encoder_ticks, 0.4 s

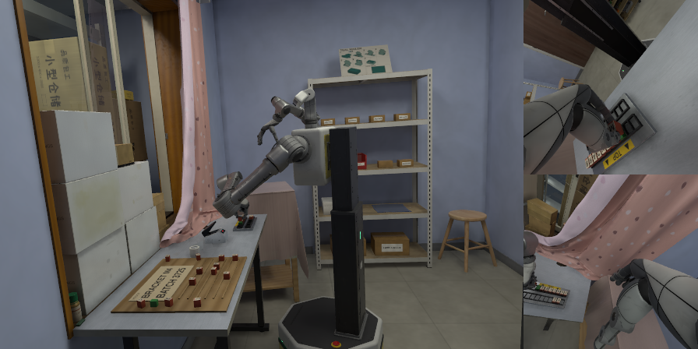R joints 87 90 -42 133 -84 93 -114, 407 -242 483, 0 0 -100, 100 0 0, 104, tips 9 -10 133, 25 112 135, 7 113 135, -11 113 131. L joints 42 33 -51 115 80 -85 -93, 496 26 76, 32 -27 -91, 91 36 21, 8, tips 16 -34 134, 18 -67 136, 7 -48 67, -12 -47 60. Torso joints 733. Base. Camera -474 1725 598, 43 -89 -14, -90 -42 -7
3043,3076,1573,3560,1087,3101,755,104,9,-10,133,25,112,135,7,113,135,-11,113,131,2523,2427,1464,3352,2956,1078,992,8,16,-34,134,18,-67,136,7,-48,67,-12,-47,60,733,0,0,2048

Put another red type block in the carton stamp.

3043,3076,1573,3560,1087,3101,755,104,9,-10,133,25,112,135,7,113,135,-11,113,131,2520,2429,1464,3352,2955,1079,990,0,19,-53,127,20,-46,128,7,-48,67,-12,-47,60,733,0,0,2048
